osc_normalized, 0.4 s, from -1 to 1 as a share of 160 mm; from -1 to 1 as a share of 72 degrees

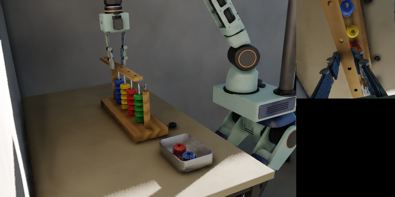R 540 -115 240, 0 0 -100, -100 1 0, 31. Base. Camera 892 929 484, -39 -86 -34, -90 43 -5

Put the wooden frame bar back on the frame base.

[-0.177, 0.001, -0.029, 0.000, 0.000, 0.000, 0.79, 0.000, 0.000, 0.000]
